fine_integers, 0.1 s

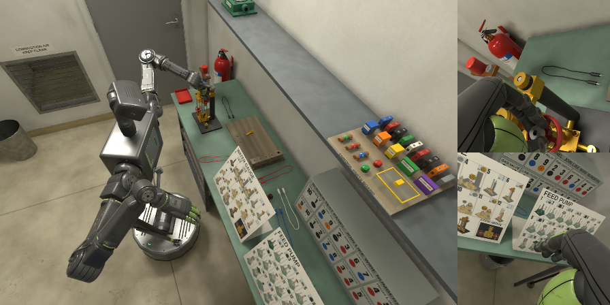R 304 -315 1205, -1 0 -100, 100 1 -1, 96, tips 15 -12 123, 21 106 124, 4 106 125, -13 107 122, -28 104 102. L 290 485 1118, -2 0 -100, -31 -95 1, 8, tips 15 -33 124, 23 -55 125, 5 -58 125, -10 -40 60, -21 -40 54. Base. Camera 469 -683 2114, -1 60 -80, 100 6 4
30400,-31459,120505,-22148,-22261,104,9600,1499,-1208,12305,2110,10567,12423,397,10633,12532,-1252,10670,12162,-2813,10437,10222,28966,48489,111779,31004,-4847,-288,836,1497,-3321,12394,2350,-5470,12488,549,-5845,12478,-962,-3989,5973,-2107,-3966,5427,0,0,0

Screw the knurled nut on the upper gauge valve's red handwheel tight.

30406,-31454,120505,-22152,-22263,102,9600,1492,-1200,12307,2112,10562,12425,393,10631,12533,-1256,10666,12164,-2816,10434,10224,28930,48571,111839,29631,-10348,-245,0,1627,-5096,11752,2189,-4743,12215,540,-5046,12111,-967,-4046,5796,-2087,-4011,5295,15,-8,3
